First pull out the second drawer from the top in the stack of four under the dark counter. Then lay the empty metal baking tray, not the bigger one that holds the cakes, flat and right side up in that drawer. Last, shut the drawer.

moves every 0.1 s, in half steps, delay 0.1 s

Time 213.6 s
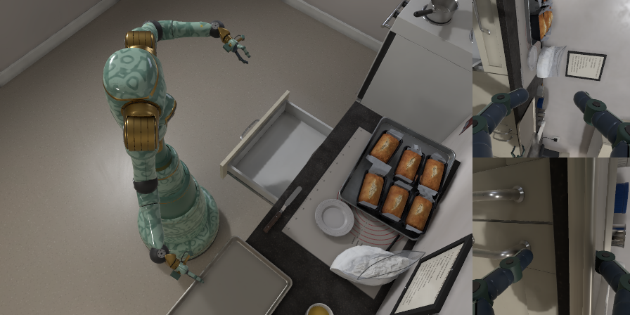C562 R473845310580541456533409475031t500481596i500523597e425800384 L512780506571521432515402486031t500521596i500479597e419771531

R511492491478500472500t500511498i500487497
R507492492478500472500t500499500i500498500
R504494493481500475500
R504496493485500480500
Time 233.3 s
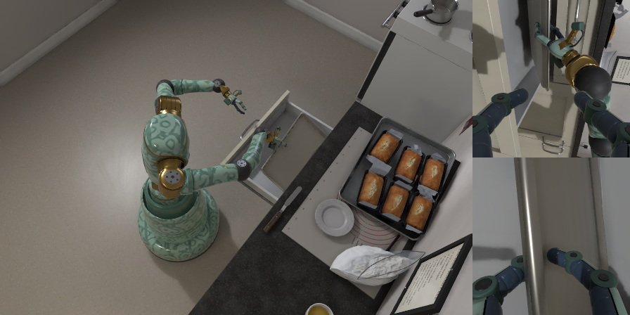C562 R561888471569572507566442452003t500488596i500502596e507836413 L512868506571521432515402486031t500521596i500479597e419860530

R491546503506500508500t500499499i500506500
R492546499504500508500t500498499i500510500
R492542499504500506500t500497499i500511500
R494536500504500506500t500498500
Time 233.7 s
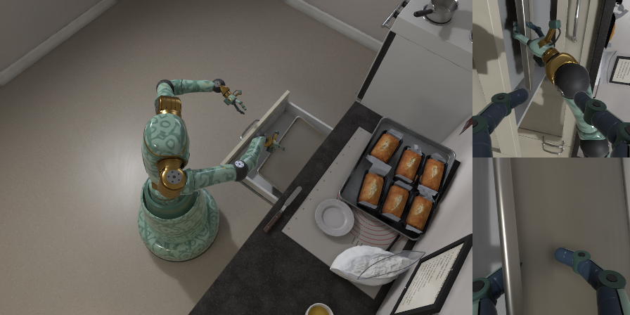C562 R560899472565575510568447450013t500484596i500508596e504843416 L512868506571521432515402486031t500521596i500479597e419860530

R494532500504500506500i500503501
R493528502i500499501
R494524500
R496516499t500513496i500482493
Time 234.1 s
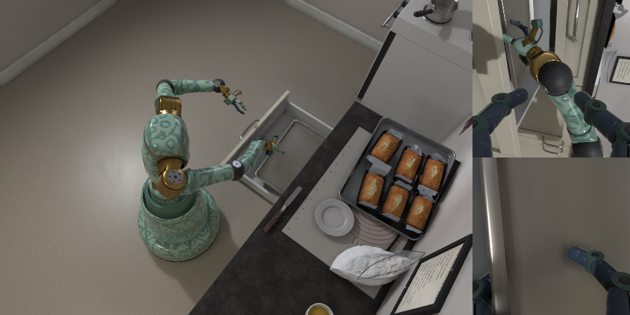C562 R559906473563577511570451448025t500480596i500516596e500848419 L512868506571521432515402486031t500521596i500479597e419860530

R496508499t500528486i500465476
R497504497501500503500t500535475i500457454
Rt500532478i500457454
R497500497t500528481i500456456
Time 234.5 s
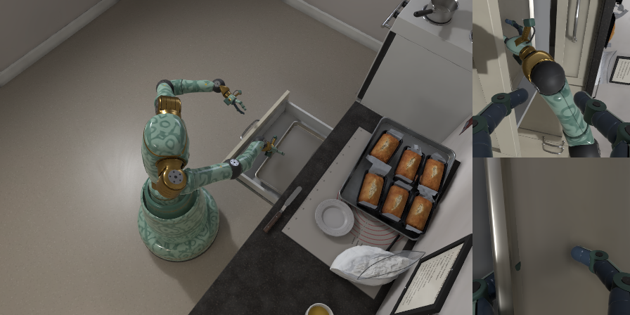C562 R558909473564576511569449449022t500486594i500519596e498850421 L512868506571521432515402486031t500521596i500479597e419860530

Rt500521488i500454459
Rt500518490
hold
R496500494505500510500t500519488i500454459
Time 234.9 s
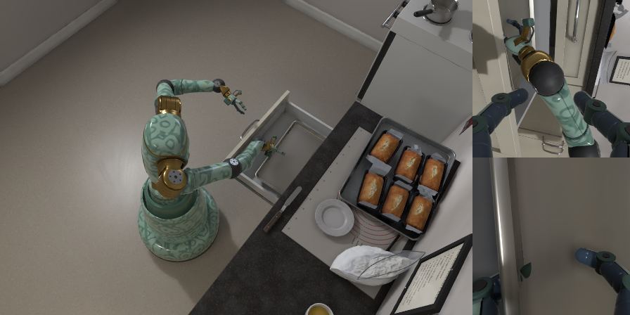C562 R558910474565575511569448449017t500492592i500521594e498850422 L512868506571521432515402486031t500521596i500479597e419860530

R495498496509500511500t500518489i500455465
R492498497510500514500t500516491i500457470
R489498501511500518500t500511495i500464483
R487498502514500522500t500505498i500486497e508492494
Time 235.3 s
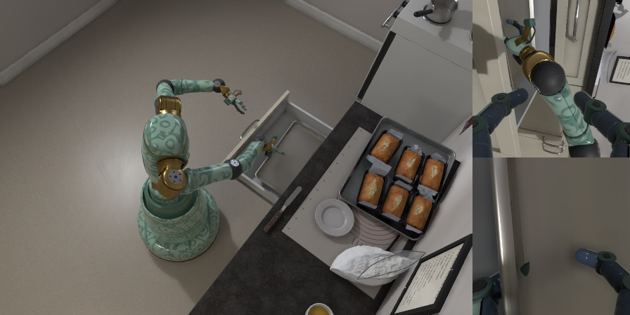C562 R558909474563577513570451448019t500490593i500521593e499850421 L512868506571521432515402486031t500521596i500479597e419860530

R486498504514500522500t500501498i500499500
R486498504512500521500t500502497i500501500
R486496504513500519500t500504497i500498500
R489492503512500515500t500502498i500499500
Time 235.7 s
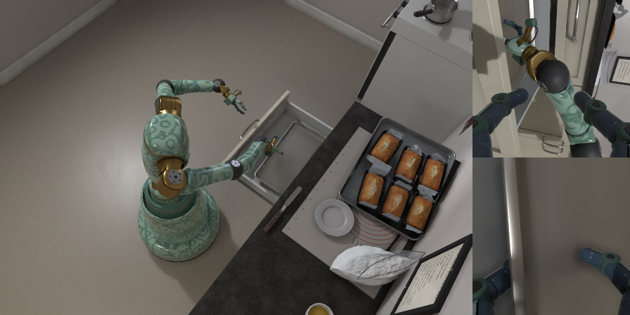C562 R556910475554582518575462445027t500486594i500524594e499849420 L512868506571521432515402486031t500521596i500479597e419860530

R489490503509500511500t500501499i500501501
R489486501506500508500
R491478497504500506500t500503498i500499500
R489458494i500497499
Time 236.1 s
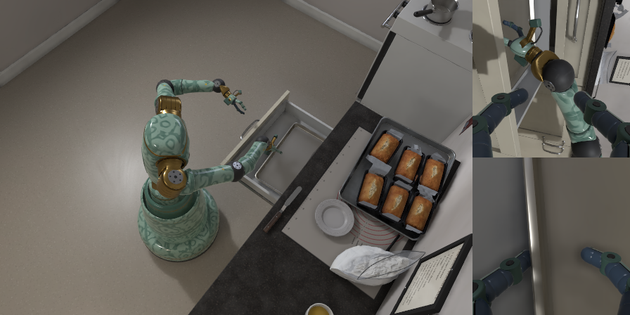C562 R554908477547585523578473443030t500484594i500525594e501848418 L512868506571521432515402486031t500521596i500479597e419860530

R491440491498502499500
R489428490497500497500t500494502i500499501
R491418489496498494500t500490503i500501502e525452470
R498410487492494491500t500490503i500502502e521444475
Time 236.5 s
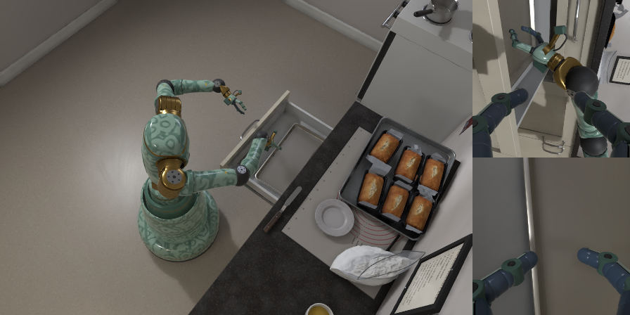C562 R552895475548585523577471444028t500484593i500523594e506842411 L512868506571521432515402486031t500521596i500479597e419860530

R504408487489488490500t500494502i500502502e516444484
R513404487485482489500t500497501e511444487
R519402487483478488500t500498501e508444490
R523400487483476488500e504444493
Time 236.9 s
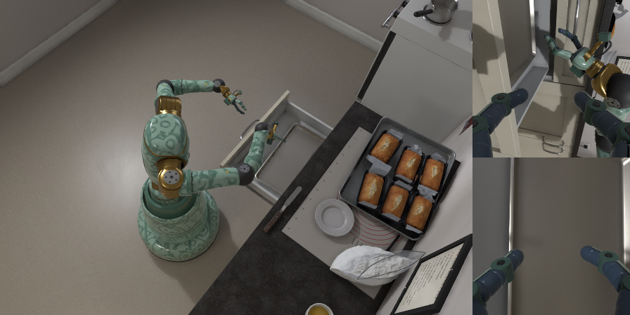C562 R554874473553583520580460455038t500476596i500525596e510829406 L512868506571521432515402486031t500521596i500479597e419860530

R523400487483476488500e501444496
R523400487483476488500
R523400487484476486500
R523400487484476486500
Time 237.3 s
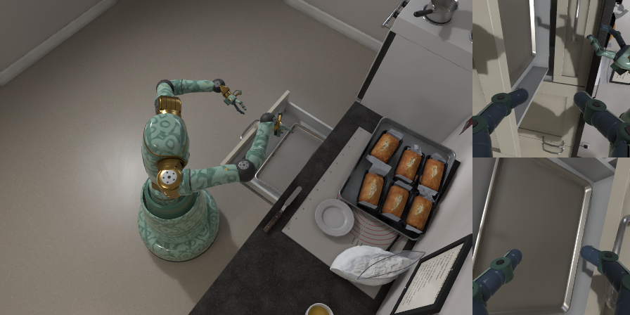C562 R560852470557580519582448477039t500475596i500525597e510817404 L512868506571521432515402486031t500521596i500479597e419860530

R523400487481478487500
R521406488483478488500
R518416489485478489500
R514436490488484492500
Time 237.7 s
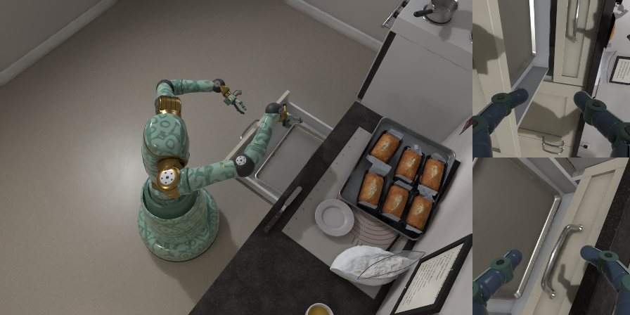C562 R566831468561577519579438498039t500475596i500525597e509807404 L512868506571521432515402486031t500521596i500479597e419860530

R507458492494490494500e493478508
R501478496
R499492496
hold
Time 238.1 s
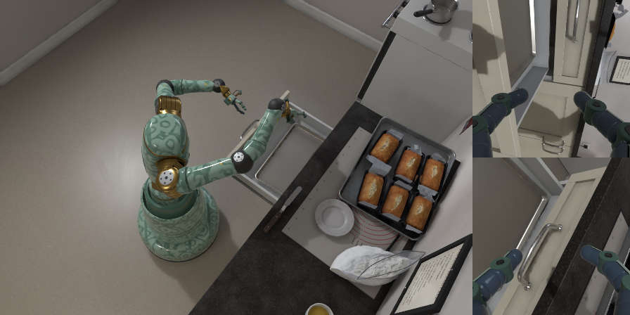C562 R567824467562576520576436506039t500475596i500525597e507802405 L512868506571521432515402486031t500521596i500479597e419860530

hold
hold
R498508499e504520508 L499506497e504512499
R498520499e510544508 L499520497e505524497
R499532497e513562506 L498530499e505536497
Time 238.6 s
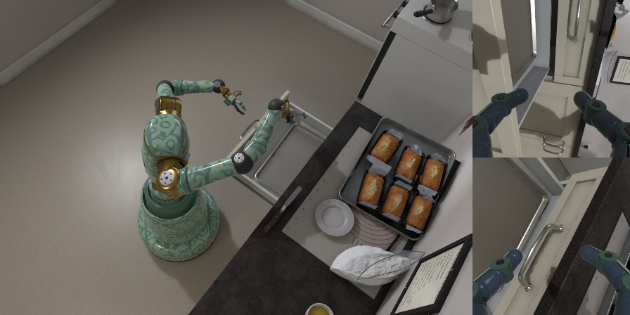C562 R567825467562576520576436506039t500475596i500525597e508804406 L512869506571521432515402486031t500521596i500479597e419861530

R499542496499500502500e515570505 L498540499e503544497
R499552496e515576505 L499550497e504550493
R499546497e513568504 L499546497500500500500e504546495
R497540497e511558504 L499538497e505542497
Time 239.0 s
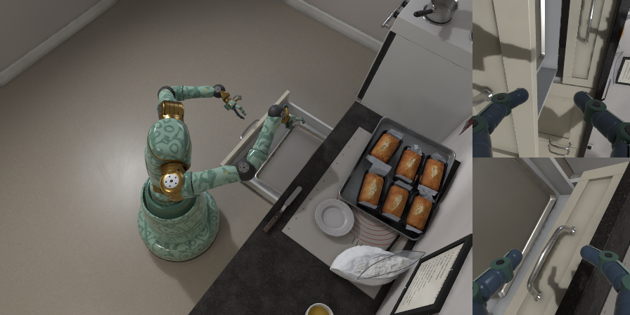C562 R568836467561577520577437506039t500475596i500525597e511819406 L512880506571521432515402486031t500521596i500479597e419870529

R496538499e509556503 L498536499e505542497
R499534497e509552505 L498534499e504540499
R499536497e509554505 L499536497e504540499
R496538499e509556505 L499538497e503542499
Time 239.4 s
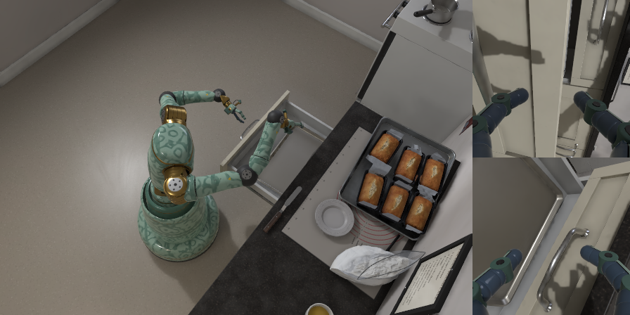C562 R568844467562576520577436506039t500475596i500525597e513831406 L513888506571521432515402486031t500521596i500479597e419880528

R496538499e511556506 L499536497e503542499
R499536497e511556506 L496538499e503544497
R499536497e511558506 L496538499e503544497
R497538497e510562508 L499538497e505544497
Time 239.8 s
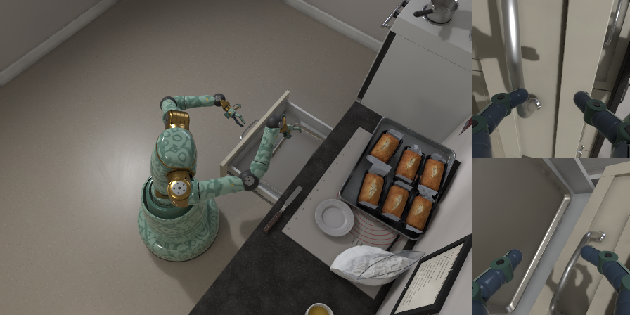C562 R568853467561576520577436506039t500475596i500525597e516843406 L512897506571521433515402486031t500521596i500479597e419889527

R496538499e509562509 L499536497e505544497
R496528499501500498500e509556511 L498530499e505542497
R497516497e506546513 L498518499e504536499
R495504496e503528511
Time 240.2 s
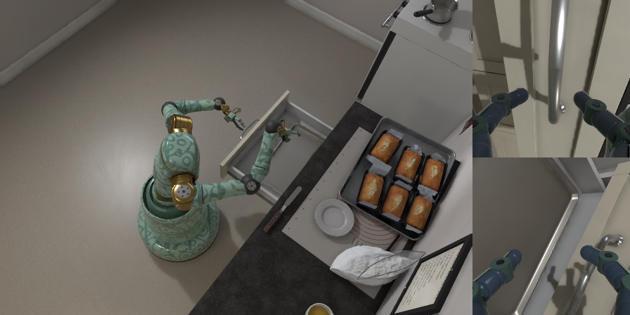C562 R568861467562576520577436506039t500475596i500525597e518857408 L512905506571521433515402486031t500521596i500479597e419899527

Re499510508
hold
hold
hold
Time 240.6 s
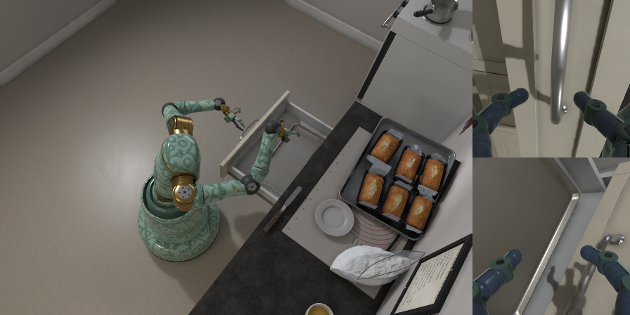C562 R567861467562576520576436506039t500475596i500525597e518860409 L512905506571521433515402486031t500521596i500479597e419901527

L502498494
R499498497 L510498489
L518498483
L524498479t500499500i500502500
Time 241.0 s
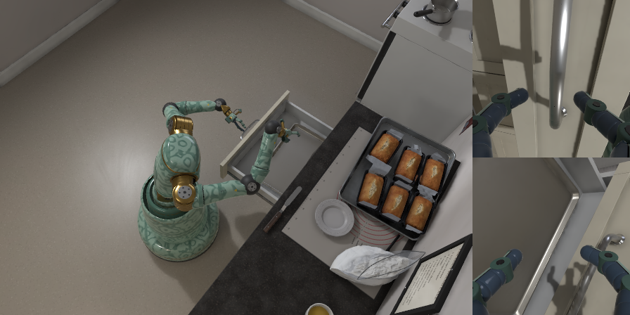C562 R567861467562576520576436506039t500475596i500525597e518860409 L514905505571521432515402486031t500521596i500479597e420901527

L530498474i500501500
L532498473
L538498468
L544498462
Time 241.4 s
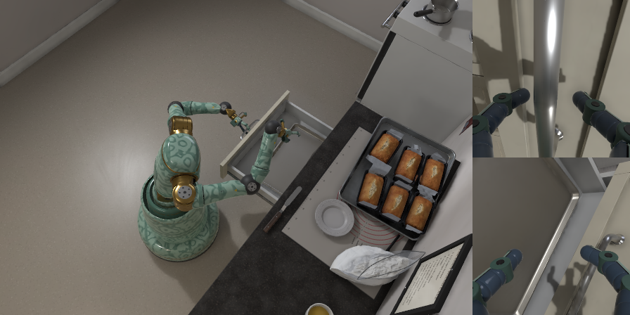C562 R567861467562576520576436506039t500475596i500525597e518860409 L520905500571521432515402486029t500520596i500480597e427901529

L555498455
L568500447t500503501
R499500497 L572500442
L575498441t500504502e585526472
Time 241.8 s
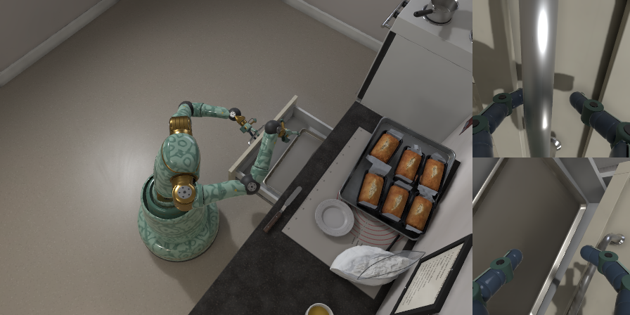C562 R567861467562576520576436506039t500475596i500525597e518860409 L534905489571521432515402486027t500518595i500480597e440902530

L575498441e585528461
L575498441501498498500e584520458
R499498497 L573498440t500505502
L573498440500500500500
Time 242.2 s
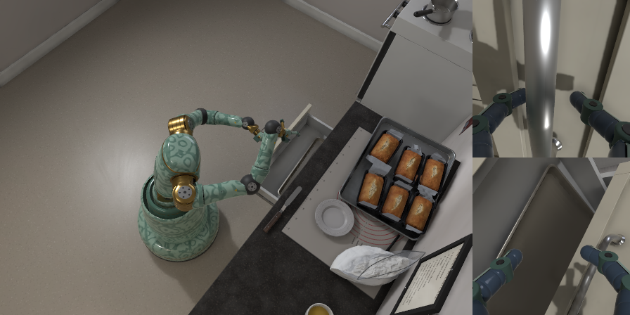C562 R567861467562576520576436506039t500475596i500525597e518860409 L549905478571521433515402485027t500518596i500480597e458906523

L575498441t500506501
L575498441
L575498441t500506501
L573498440t500506501
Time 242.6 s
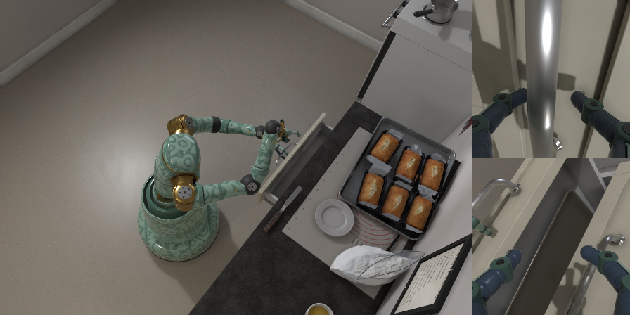C562 R567861467562576520576436506039t500475596i500525597e518860409 L568905464571521432515402485028t500519596i500480597e475907512

L572498442t500506501
L569498445t500506501
L558498454t500506501
L544498462
